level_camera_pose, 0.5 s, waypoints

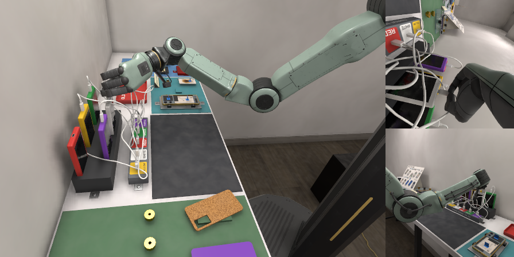R -241 339 587, -92 37 -11, 5 -17 -98, 0, tips 21 48 128, 25 61 130, 8 54 76, -14 51 68. Base. Camera 532, 5 61 79, 100 -9 0
R440585397408537489505483402000t500500500i500500500m500500500r500500500 B500500500

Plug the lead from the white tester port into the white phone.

R440587397408537489505483402000t503512494i503489493
